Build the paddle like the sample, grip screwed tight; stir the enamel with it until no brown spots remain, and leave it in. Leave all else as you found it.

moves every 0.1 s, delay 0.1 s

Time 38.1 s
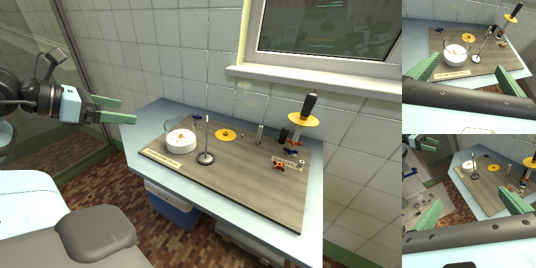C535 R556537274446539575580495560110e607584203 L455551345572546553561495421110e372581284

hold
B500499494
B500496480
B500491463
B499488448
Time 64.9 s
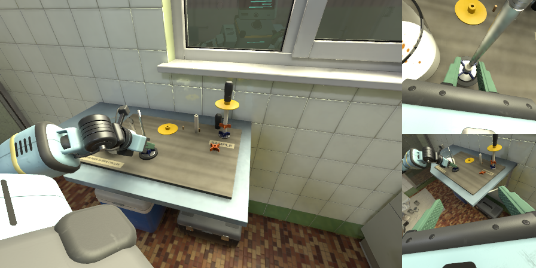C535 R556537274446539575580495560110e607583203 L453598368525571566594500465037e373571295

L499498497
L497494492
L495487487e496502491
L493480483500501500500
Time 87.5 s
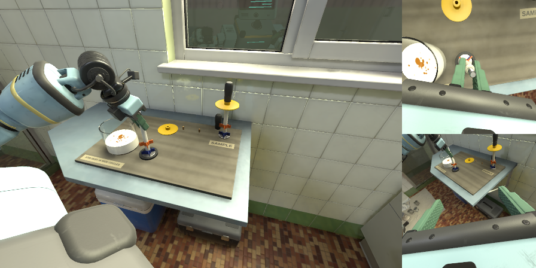C535 R556537274446539575580495560110e607584203 L454578368523592532582500442015e380554311

hold
L500500500500500500525
hold
hold
hold
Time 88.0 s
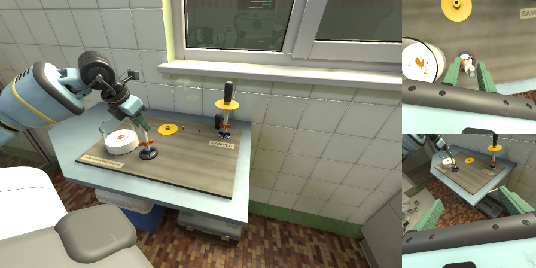C535 R556537274446539575580495560110e607584203 L454578368523592532582500442039e380554311

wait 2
L498498497
L495494493
L491488488
L485483484
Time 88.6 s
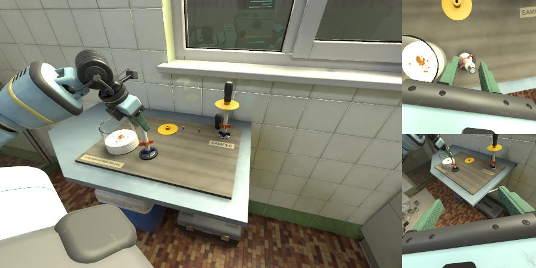C535 R556537274446539575580495560110e607584203 L453577366523592532582500442040e380555311

L480481487500502500504
L476483496500505501500
L475487508499507501500
L478491518499508500500
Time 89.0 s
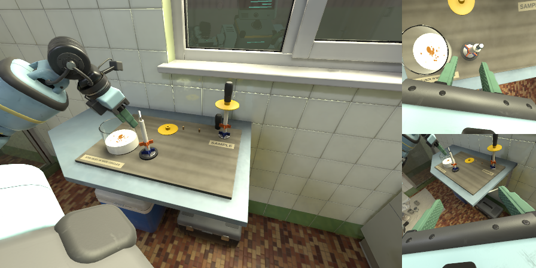C535 R556537274446539575580495560110e607584203 L444569362524592531580500439044e378560308

L486499529500509500500
L498508539500509501500
L509516543500508501500
L517521543500507500500
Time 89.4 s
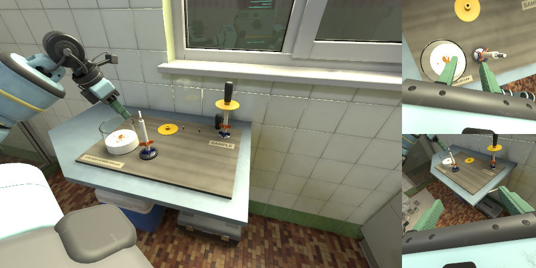C535 R556537274446539575580495560110e607584203 L439569376527593526570500428044e381554311

L522524541500505500500
L526526538501504500500
L529527536501504500500
L531529534501503500500e533471524
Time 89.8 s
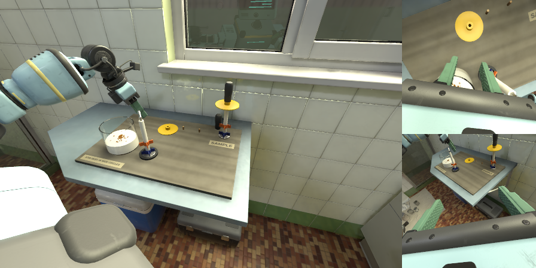C535 R556537274446539575580495560110e607584203 L447578391529593523564499423044e386542318

L531529531501502500500
L530528526
L525522521501501500500
L517516514
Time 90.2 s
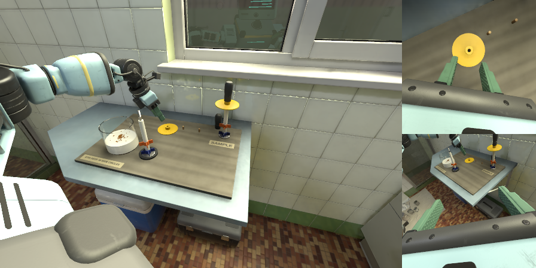C535 R556537274446539575580495560110e607583203 L459590404530593523561500421044e401531328

L510509507
L504504502
hold
hold
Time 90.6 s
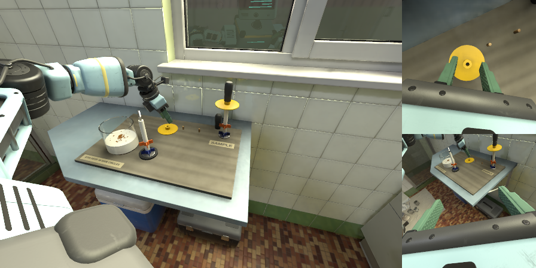C535 R556537274446539575580495560110e607584203 L464595408530593523561500421044e408531331

L500505500
L500510500
L500516500
L501519500
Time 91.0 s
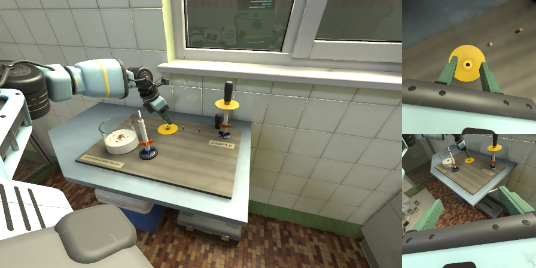C535 R556537274446539575580495560110e607584203 L464597408530593523561500421044e408531331

L500517499
L500512500
L500506500
hold
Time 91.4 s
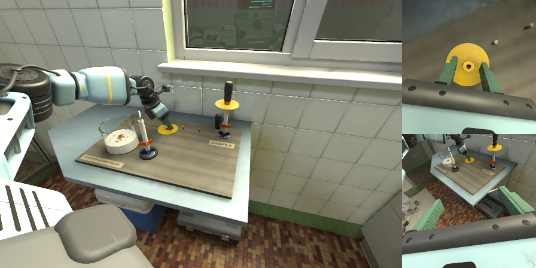C535 R556537274446539575580495560110e607584203 L464604408529593523561500421044e409533332

hold
L500500500500500500475
L500500500
hold
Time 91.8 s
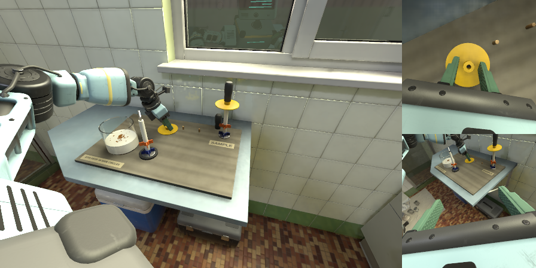C535 R556537274446539575580495560110e607584203 L464604408530593523561500421031e409533332

hold
L500496499500500500497
L500488499
L498477497
